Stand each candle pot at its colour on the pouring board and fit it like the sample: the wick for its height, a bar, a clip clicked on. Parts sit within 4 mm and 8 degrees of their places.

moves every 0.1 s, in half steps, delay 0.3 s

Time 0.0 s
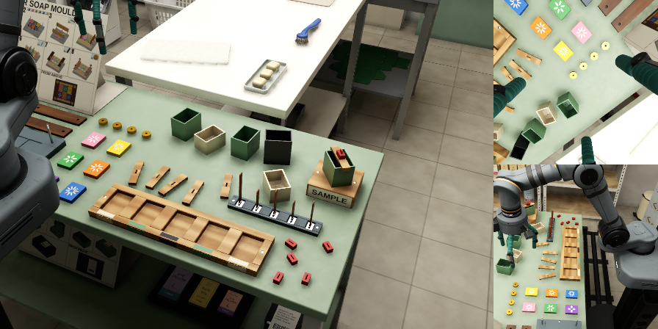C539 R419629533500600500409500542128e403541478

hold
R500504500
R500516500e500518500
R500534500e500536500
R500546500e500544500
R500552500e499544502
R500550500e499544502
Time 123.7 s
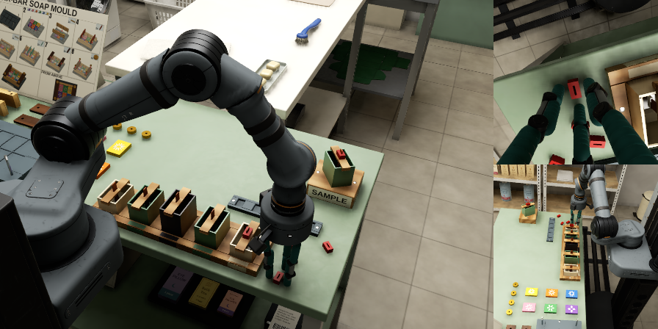C539 R525702415500600500400500496032e484585422

hold
hold
hold
hold
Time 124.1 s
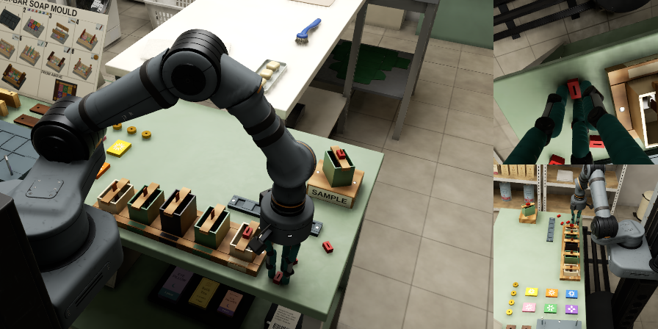C539 R525702415500600500400500496018e484585422

hold
R500496500
R499476502
R497450503
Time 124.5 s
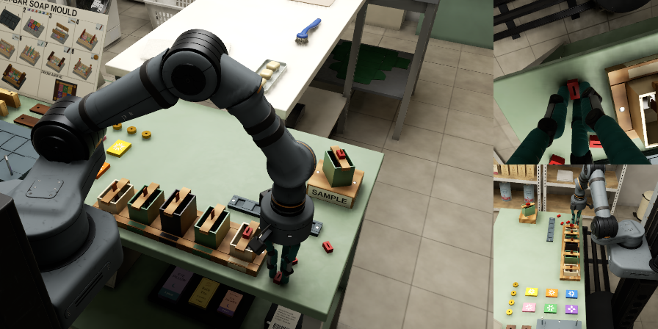C539 R525702415500600500400500496017e484585422

R487424508499498502500
R474408515
R458408526
R443416538499498502500
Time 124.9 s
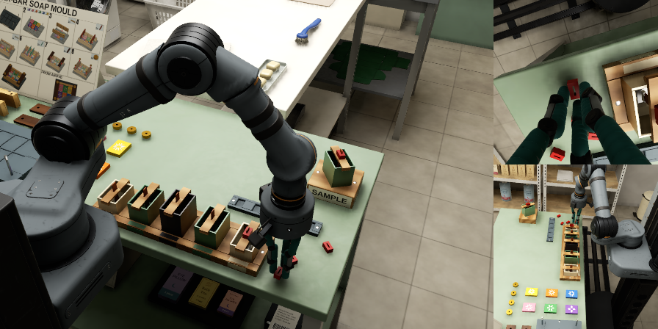C539 R524696415501600500400501496017e481582423

R429432544499496502500
R419450549
R413464554501498503500
R412474558501496503500
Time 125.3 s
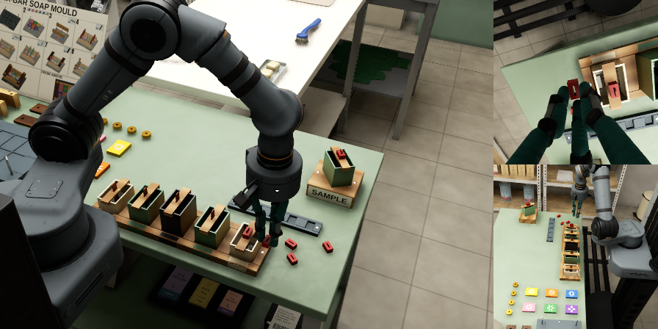C539 R516676421501600500400501494017e467569427

R409484559
R407492560499496504500
R405498560
R408504556499496502500
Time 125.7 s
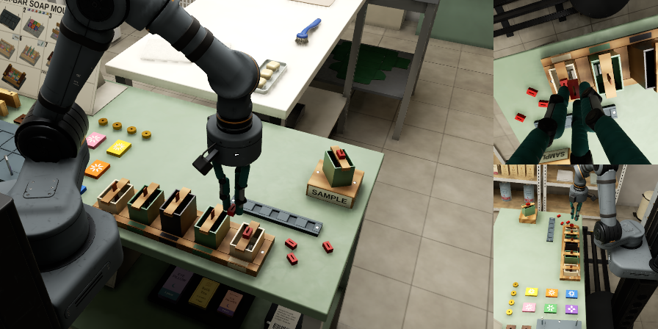C539 R497667432501600500400501492017e447560432

R426514547
R445522535
R470520520
R492514506
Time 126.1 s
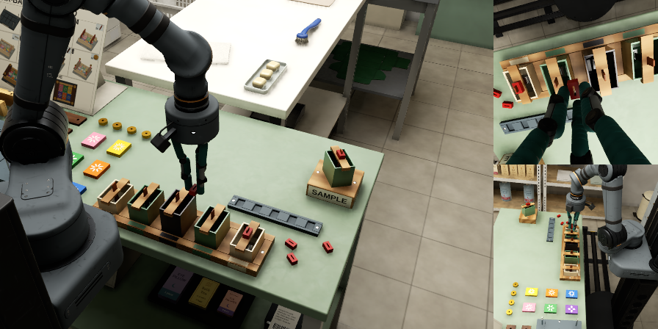C539 R477666445501600499401501489017e431557435

hold
hold
hold
R500506500501498498500
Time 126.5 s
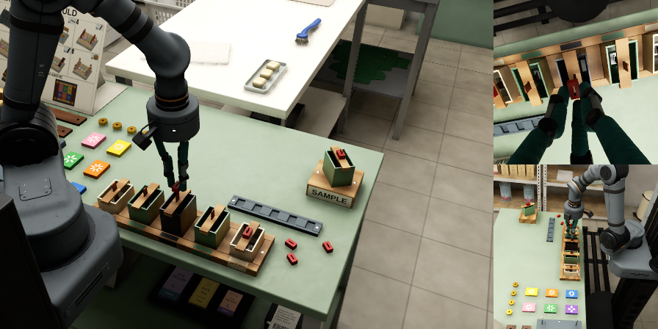C539 R469671450500600499401500489017e428557436

R500512500503498499500
R500518500
R500522500
R498524499
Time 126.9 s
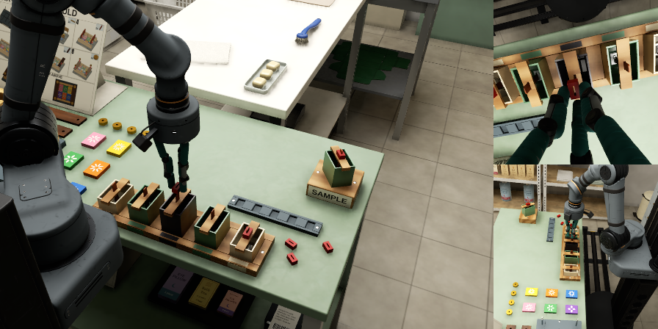C539 R469671450500600500401500488017e428557436

R498522499e508512501
R500522500
R500520500
R500514500
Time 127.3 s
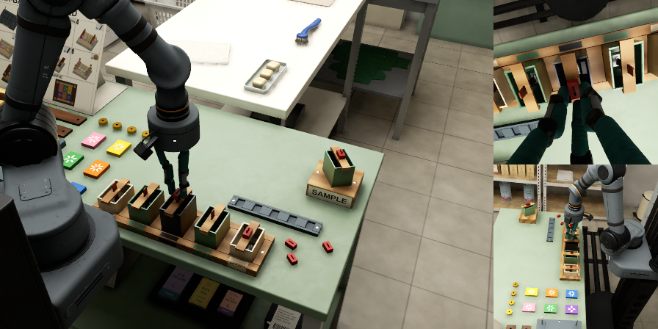C539 R469677450500600501401500488017e431560437

hold
hold
R500506500
R500502500500500500512
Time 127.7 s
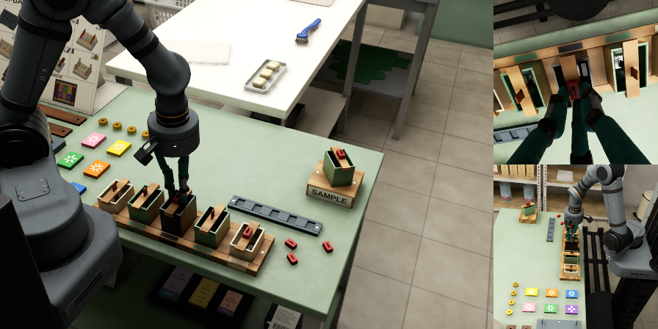C539 R469678450500600500401501488017e432560437

hold
hold
R500498500
R500494500
R502474501
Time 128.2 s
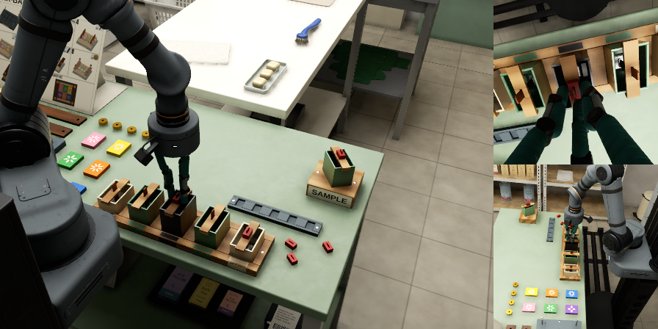C539 R469679450500600500401500488023e432560437

R504452499500500500514
R521440494500506500500
R540442486499514502500
R571466475499522502500
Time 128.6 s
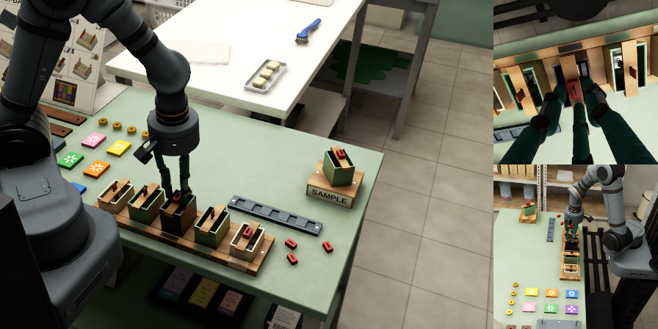C539 R470675450501600501401501488029e429558436

R596494468500528500500
R604508464500532500500
R605512462500534500500
R602516464500534500500
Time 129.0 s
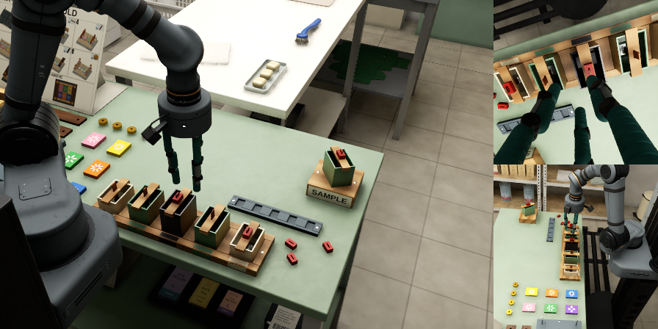C539 R478665447501600500400501498043e431557435

R600520465501532498500
R600528465501530498500
R597536466501530498500
R593546467501530498500
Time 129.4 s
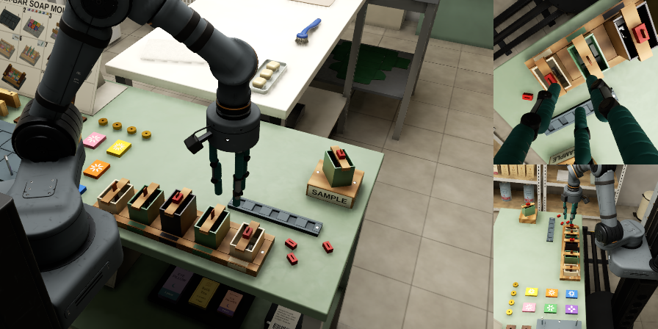C539 R501667439499600500403499523043e451562435

R585558471501528498500e576558485
R569574476501522496500e566564485
R552584483499516496500e562562491
R530574491499508496500
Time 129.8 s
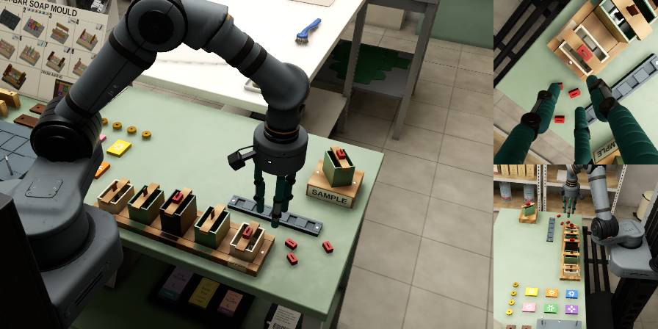C539 R522675431499600500411499545043e472571432

R514558496501504496500
R503530499
hold
R499500502
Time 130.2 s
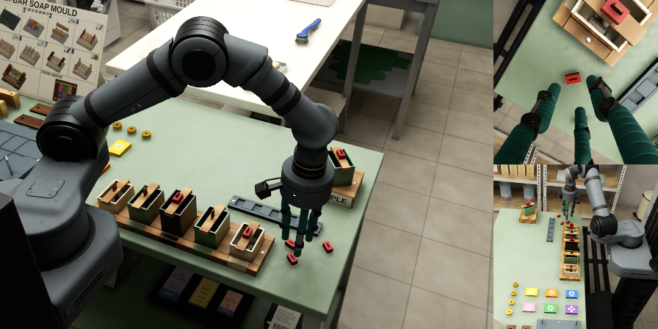C539 R534692427499600500417499556043e486584430

hold
hold
hold
R498512499
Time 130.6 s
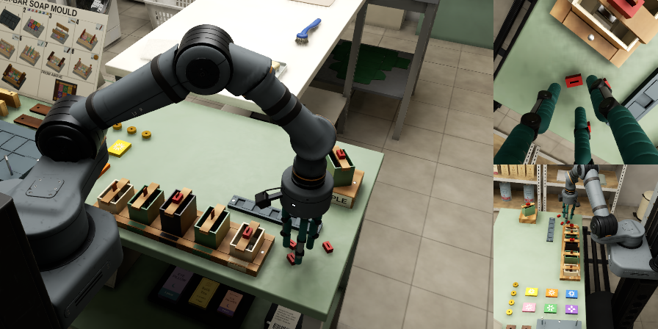C539 R534696427500600501418500557043e487586429

R498524499498500499500
R500526500
R500522500
R500514500500500500500
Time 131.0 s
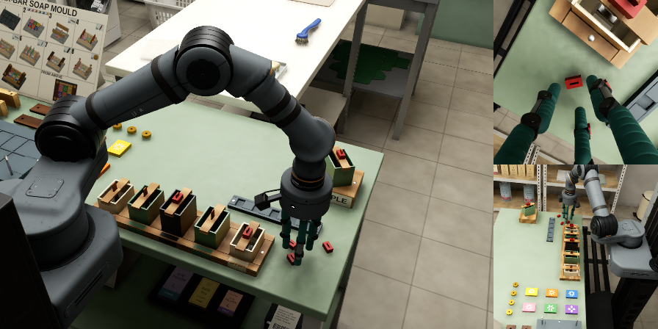C539 R534698427500600500418500557043e487587429

hold
hold
R500500500500500500460
R500500500500500500460
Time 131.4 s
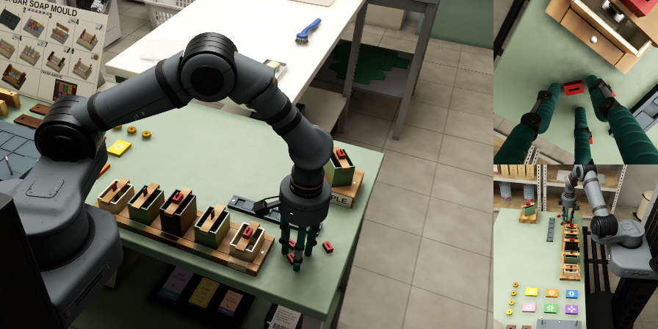C539 R534702427500600500418500557043e489590429

R500500500500500500460
R500500500500500500464
hold
hold
hold
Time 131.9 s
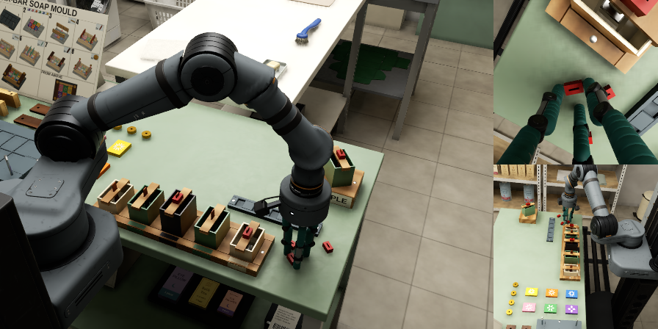C539 R534702427500600500418500557030e489590429

hold
R500496500
R500476500
R495452503500502500500
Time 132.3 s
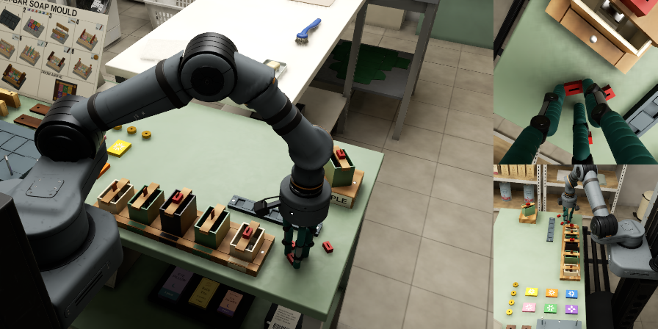C539 R534702427500600500418500557028e489590429

R481430506500506500500
R465416512499510502500
R444418518499516502500
R429432525499520502500
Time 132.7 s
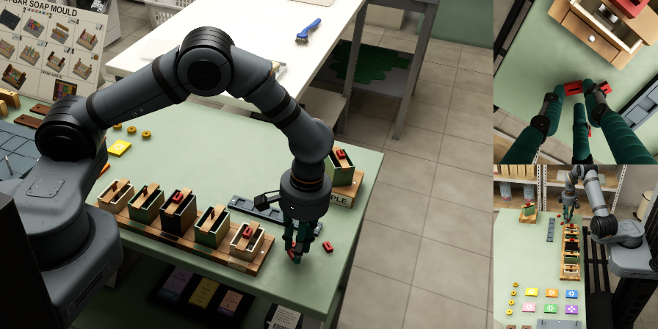C539 R534696427501600500418501557028e487586430

R417444528499524502500
R408456531501526504500
R404468532501528504500
R403476534499530504500
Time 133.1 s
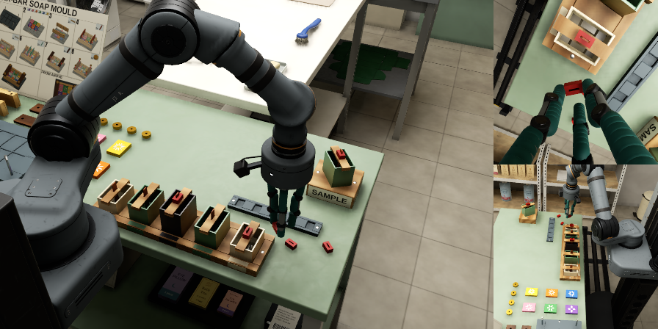C539 R523679431502600500425501566028e472573432

R400482535499530502500
R400486535499528502500
R401490533499528504500
R401494533499530504500
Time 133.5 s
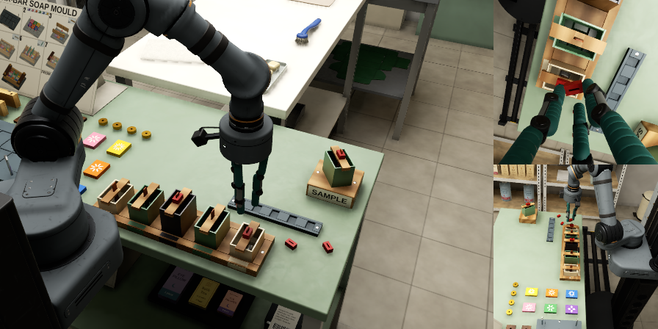C539 R499670439501600500443501582028e448562435

R399498533501530503500e420490495
R398500534501528503500
R399504533499528502500
R407512533499528502500
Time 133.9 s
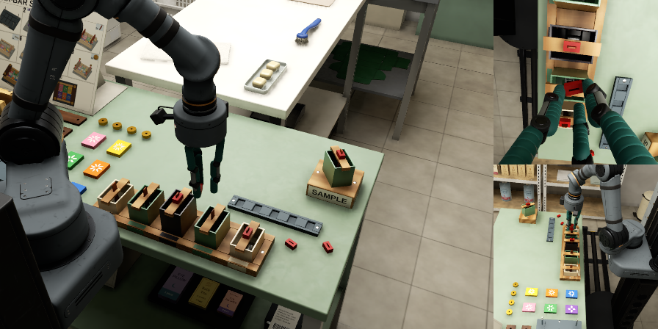C539 R480669446501600499460501592028e434559436

R428524527499522502500
R448530517501516503500
R474524508502508501500
R493514502
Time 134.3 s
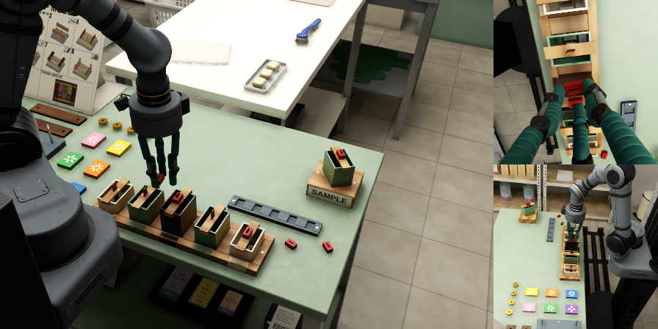C539 R459670453501600499481501598028e418557434

R500506500
hold
hold
R498506499
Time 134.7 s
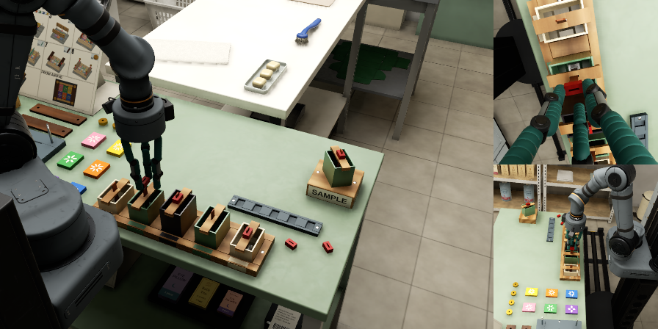C539 R452675455500600500488500599028e417557435

R496514501
R497520501
R500522500
R500524500500502500500
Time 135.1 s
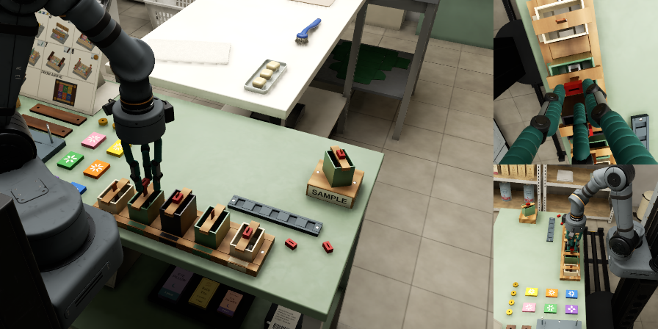C539 R451676455500600500488500599028e417558435

R500524500
R500522500
R500520500
R498514499
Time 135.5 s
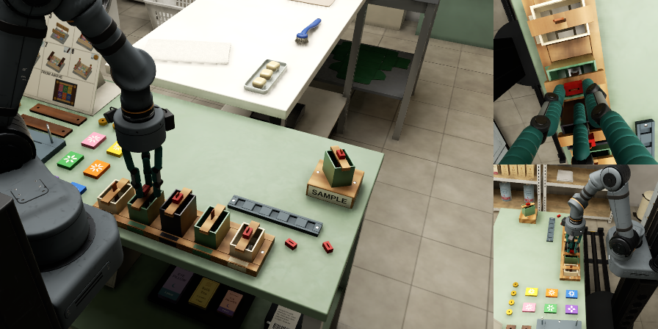C539 R451681455500600500489500599028e421559438

hold
hold
R498508499
R498502499498500499512
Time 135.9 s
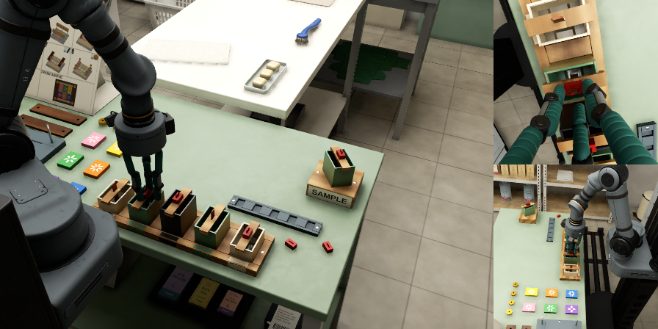C539 R451683455500600500489500599028e423560439

hold
R500502500
hold
R502496501
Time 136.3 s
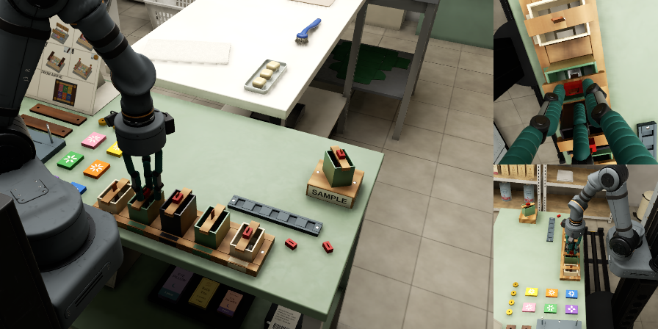C539 R451683455500600499489501599033e422561439

R500476500
R502452501500498500500
R513430498500496500500
R529424495499494502503
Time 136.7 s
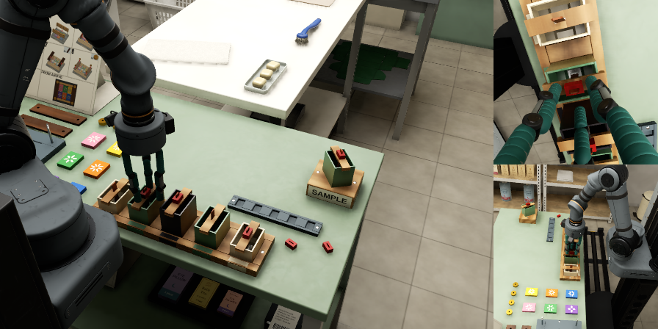C539 R451681455500600499489501599040e421559438

R563450489499488502500
R594486482499480502500
R609502481499478502500
R610504479500478500500
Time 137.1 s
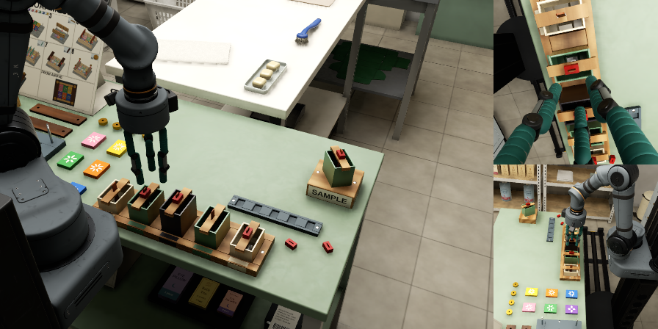C539 R456668455501600500485500599042e415556434

R605506479501478498500
R605506479501478498500
R607508480501478498500e582530501
R607510480501478498500
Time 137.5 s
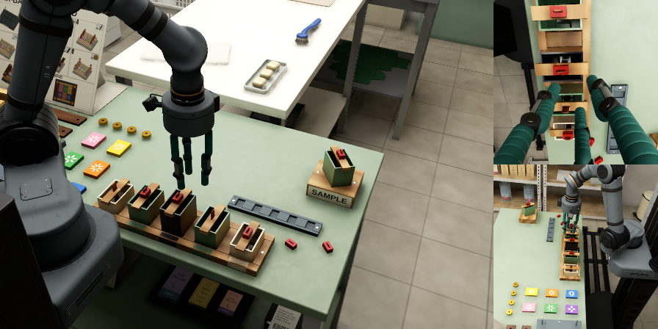C539 R479668450499600499468500595043e431558437

R604510479501478498500
R605512481501478496500
R605518481501478496500
R603520481501480498500
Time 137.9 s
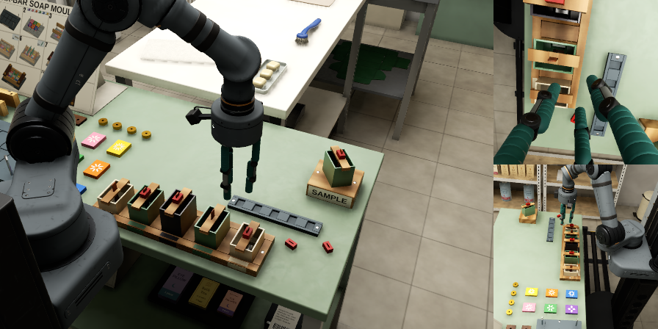C539 R505670445499600499450500587043e456566438

R603524481501480498500
R603530481501478496500
R599538481501480496500
R593546484501480496500
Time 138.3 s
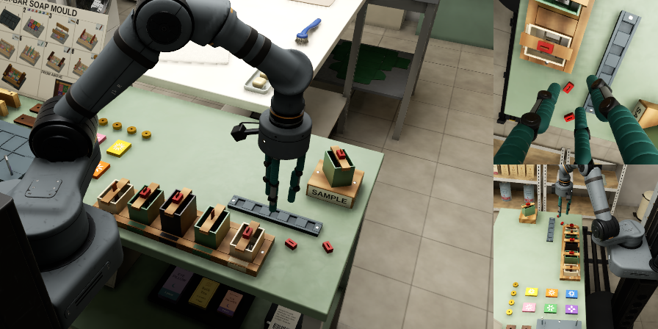C539 R526673441499600499438500579043e471572437

R584560487501482496500
R569572489501486496500
R542566493501492496500
R520550498
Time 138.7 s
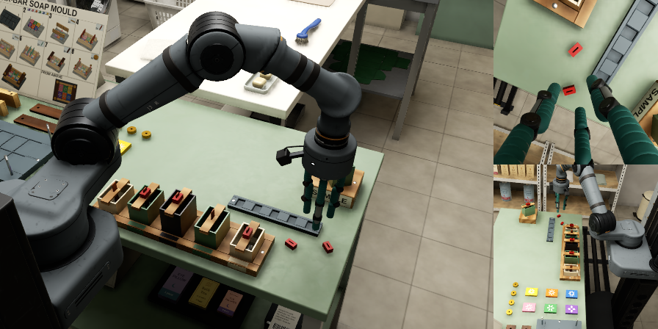C539 R549685437499600499426500567043e496587434

R506528502
R501508503501500498500
hold
hold
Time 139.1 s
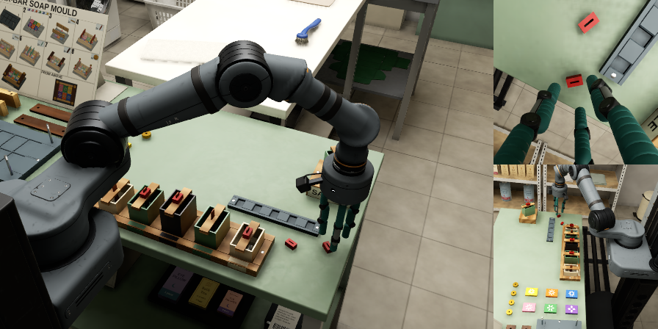C539 R555696436500600500423500564043e502594433

R500512500
R500522500
R500526500
R500522500
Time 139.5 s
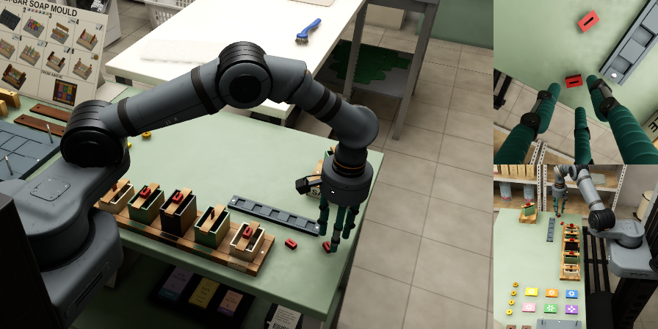C539 R555697436500600500423500564043e503596433

R500512500
hold
hold
R500500500500500500460
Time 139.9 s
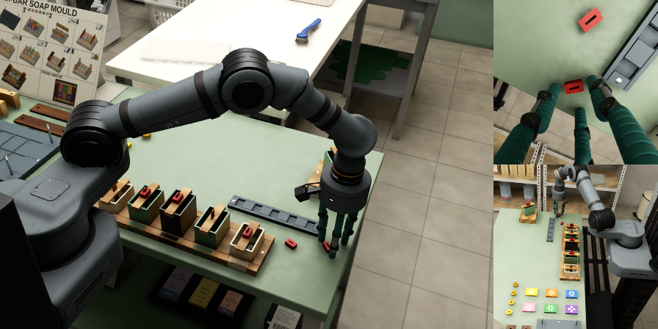C539 R555701436500600500423500564043e504598433

R500500500500500500460
R500500500500500500460
R500500500500500500460
hold
hold
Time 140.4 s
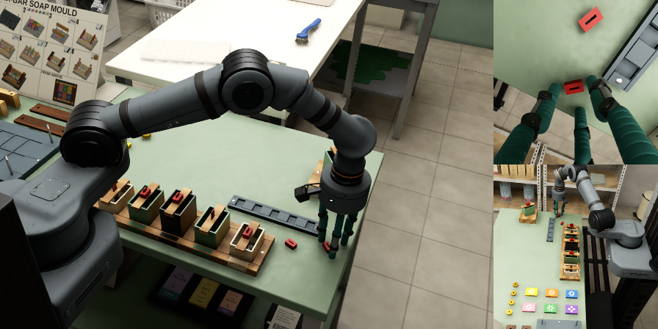C539 R555701436500600500423500564040e504598433

hold
hold
R500496500
R499476502e491490501
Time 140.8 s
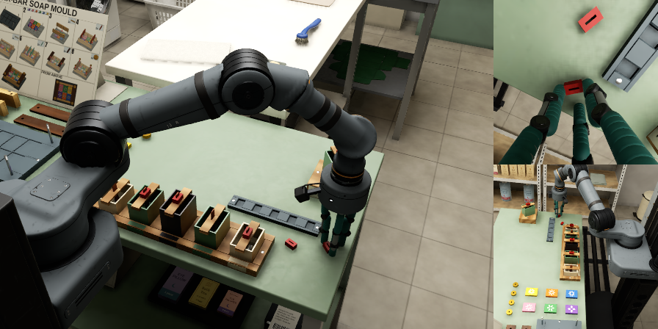C539 R555701436500600500423500564029e504598433

R496452501e483476501
R485424501500504500500
R473408500499510502500
R453410502499516502500
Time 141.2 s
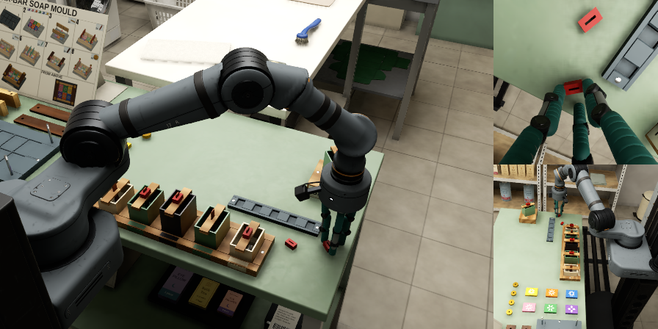C539 R555698436501600500423500564028e502595433

R434422504499522502500
R415440504499528504500
R402458504499532504500
R396476504499536504500
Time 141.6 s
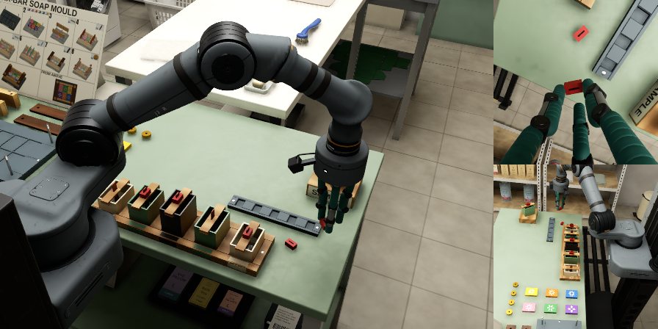C539 R549681436501600500428501569028e494585433

R391488505499536504500
R389498504499536504500
R390502502499538504500
R392506503499538502500
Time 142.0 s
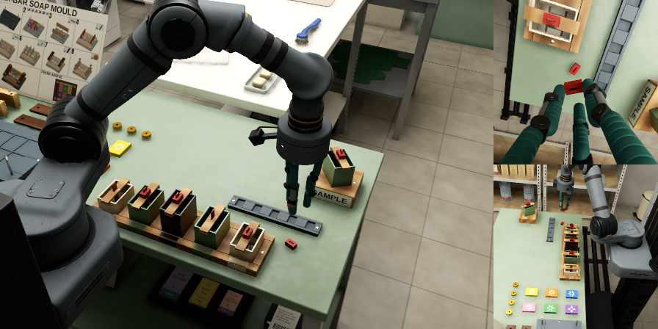C539 R526670437501600500449501586028e469570435

R394508503499536502500
R410514505499528502500
R436518504499522504500
R466518502
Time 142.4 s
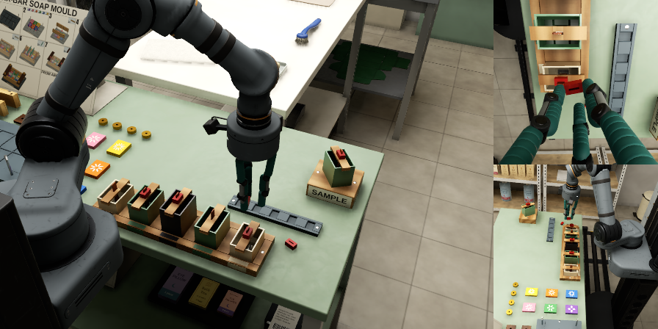C539 R505671438501600500472500596028e455565434

R489514501499504502500
hold
hold
hold
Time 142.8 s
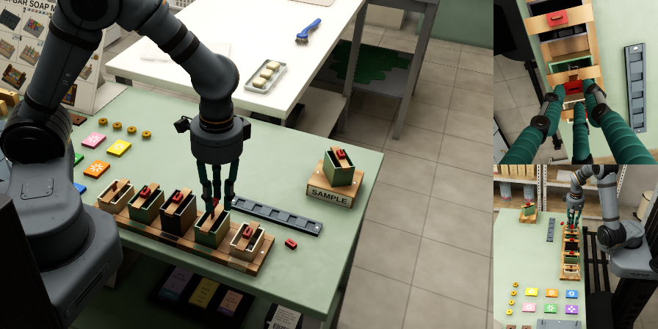C539 R491674438500600500488501599028e445562434

R500506500
R500512500500498500500e501510498
R498518499
R498522499
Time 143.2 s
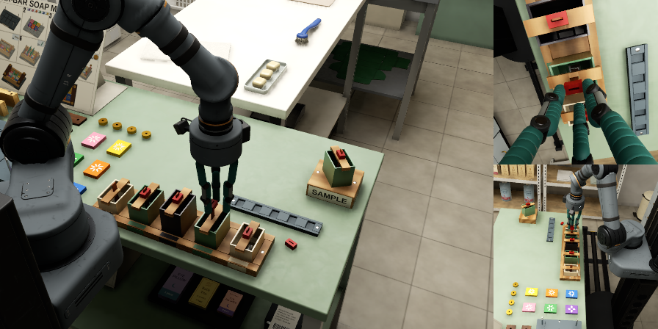C539 R490675438500600499489501599028e446563434

R500524500
R500524500
R500522500
R500520500
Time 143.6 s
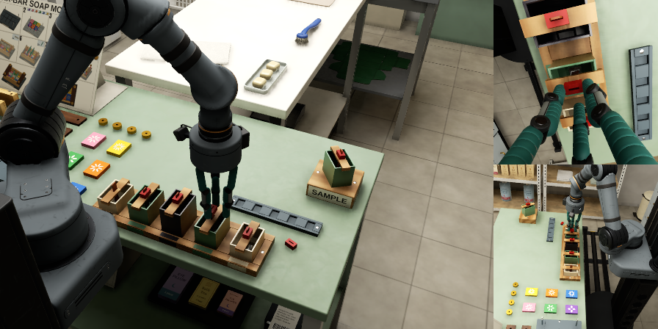C539 R490680438500600499488500599028e448565434

R500514500
hold
hold
R497506501
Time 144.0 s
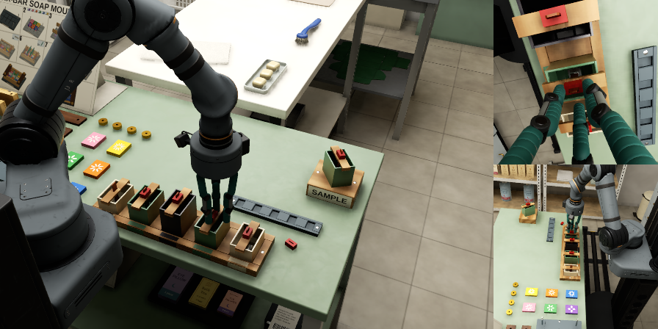C539 R490683438500600500488500599028e450567434

R497502501500500500513
hold
hold
hold
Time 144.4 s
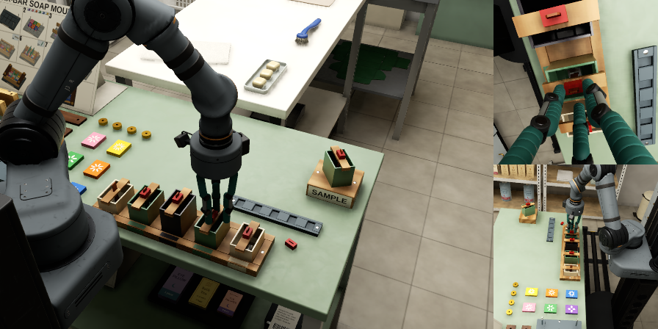C539 R490683438500600500488500599028e449567434

R502494501
R502478501
R507460498500502500490
R533452496500508500500
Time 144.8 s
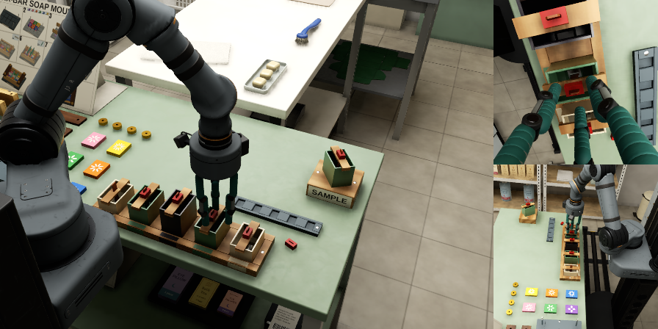C539 R490683438500600500488500599041e449567434

R563454495500516500500
R586474494499520502500
R597496493499522502500
R599514492500524500500
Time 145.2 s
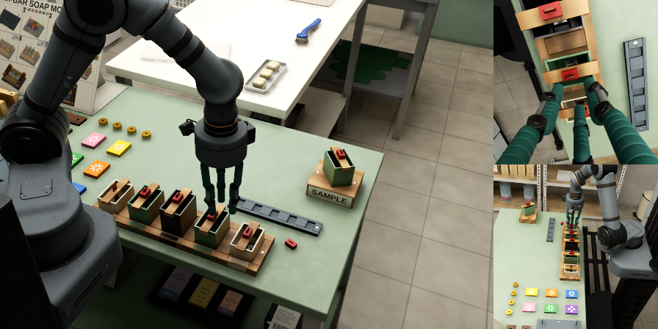C539 R497673438500600500494500600031e450564434

R597526492501524498500
R588540493503522499500
R580554494503520499500
R563572495501514496500
